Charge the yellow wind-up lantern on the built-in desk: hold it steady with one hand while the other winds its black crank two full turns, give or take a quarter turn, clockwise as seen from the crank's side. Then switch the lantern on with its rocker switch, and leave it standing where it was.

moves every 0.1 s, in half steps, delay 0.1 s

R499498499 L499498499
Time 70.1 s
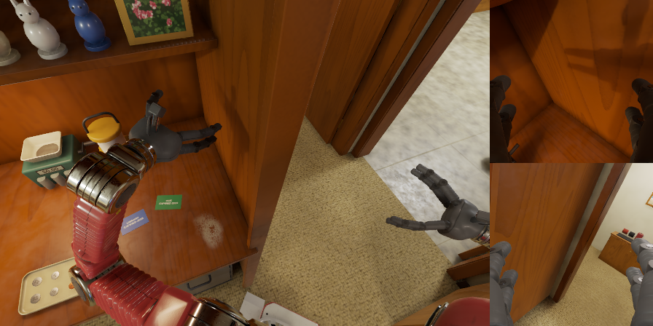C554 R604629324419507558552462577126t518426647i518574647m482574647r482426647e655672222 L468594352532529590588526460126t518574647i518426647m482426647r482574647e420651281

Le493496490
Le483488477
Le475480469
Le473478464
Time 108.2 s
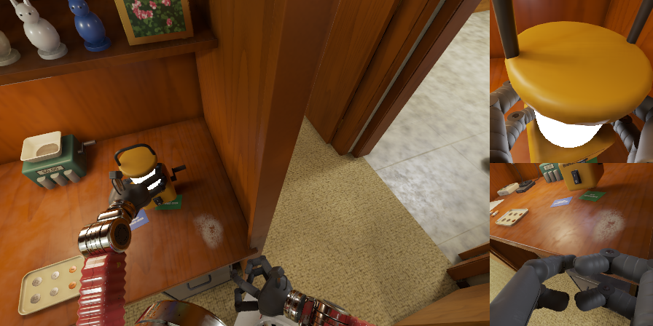C554 R498665285420538546558532575000t500500647i518511608m482511608r482489608e621638224 L428645351499539592599489506070t518545646i518459646m482455646r482542646e446633219

L432496561502494501500
L432498561500494500500
L432500561500494500500
L432500561500494500500
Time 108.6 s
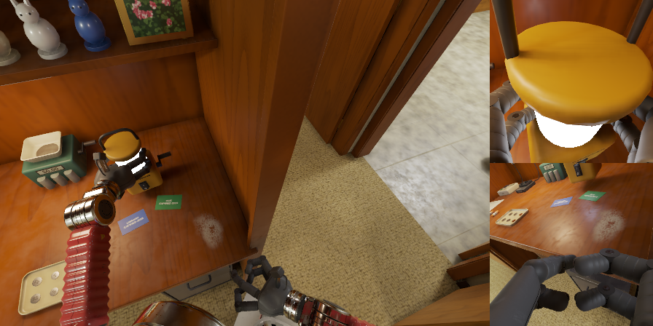C554 R498665285420538546558532575000t500500647i518511608m482511608r482489608e621638224 L413645364496539592599489509070t518545646i518459646m482455646r482542646e437630233

L432502561499494502500
L435504560499494502500
L439508558500492500500
L449510546502492501500
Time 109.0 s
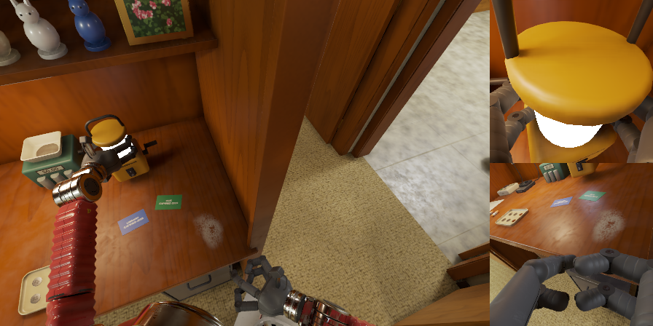C554 R498665285420538546558532575000t500500647i518511608m482511608r482489608e621638224 L399647377492539592599490513070t518545646i518459646m482455646r482542646e430626247

L466514530
L485518512500498500500
L496520502
L501518498
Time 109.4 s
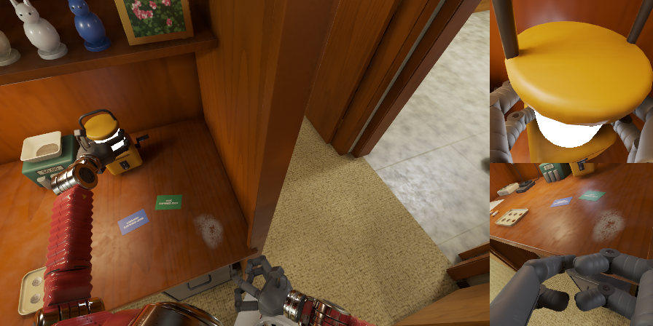C554 R498665285420538546558532575000t500500647i518511608m482511608r482489608e621638224 L392651383489539591598490516070t518545646i518459646m482455646r482542646e429624253

L503508499
L502502497
hold
hold
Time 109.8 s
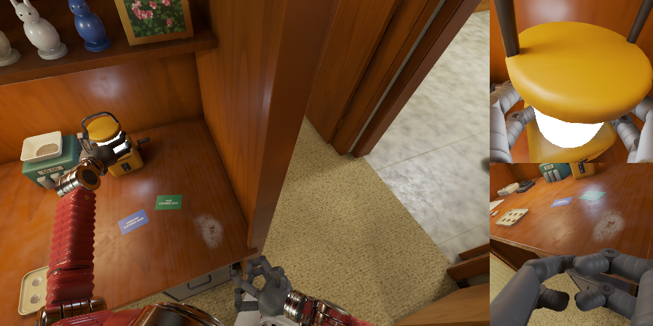C554 R498665285419537546558532575000t500500647i518511608m482511608r482489608e621638224 L393653383489539591598490516070t518545646i518459646m482455646r482542646e429624253

hold
L500502500t500475497i501538489m501539491r501462491
Lt500493500i500512499m500512500r500488500
Lt500501500i500500501m500500501r500500501
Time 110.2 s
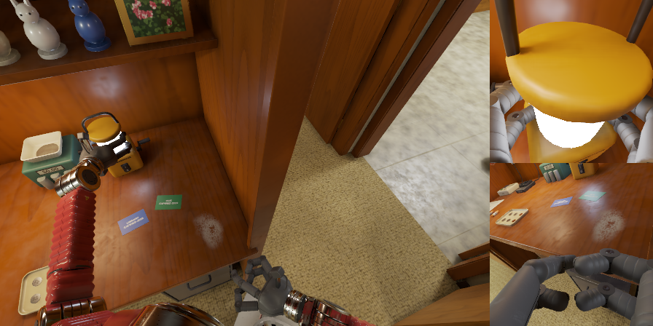C554 R498665285419537546558532575000t500500647i518511608m482511608r482489608e621638224 L393653383489539591598490516070t518545647i518459646m482455646r482543646e429624253

Li500499500m500499500
Lr500500499
L499500497t500499500i500500499m500500499
Lt500502500i500498500m500498500r500502500
